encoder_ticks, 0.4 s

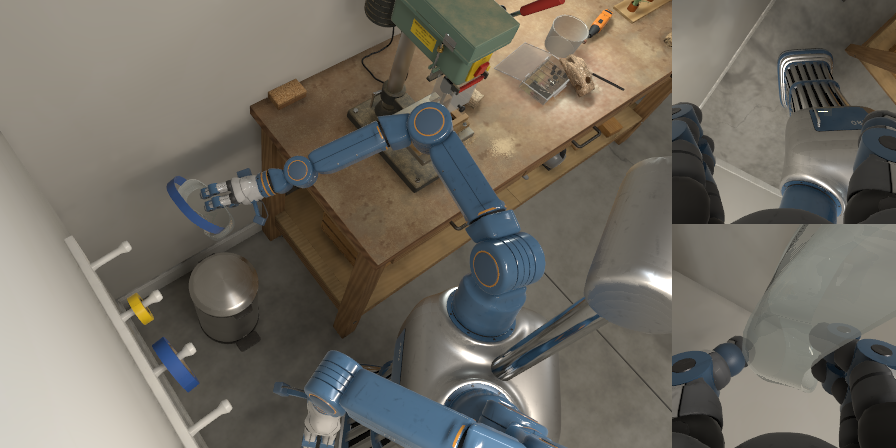R joints 58 64 55 92 -10 -6 -87, 674 -285 245, 86 32 -39, 23 42 88, 42, tips 0 -34 115, 15 28 117, -15 34 117. L joints -17 5 -4 121 -22 60 114, 357 168 389, 0 0 -100, 0 -100 0, 115, tips 0 72 116, 15 -71 117, -15 -71 117. Torso joints 362. Camera 422 357 1433, -3 -47 -88, -98 -15 11
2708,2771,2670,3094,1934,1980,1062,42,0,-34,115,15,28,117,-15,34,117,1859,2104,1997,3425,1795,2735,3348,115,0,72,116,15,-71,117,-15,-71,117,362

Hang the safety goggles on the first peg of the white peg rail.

2661,2974,2807,3052,1884,1884,1030,27,0,-28,114,15,20,115,-15,27,115,1860,2103,1997,3423,1796,2737,3347,115,0,72,116,15,-71,117,-15,-71,117,361
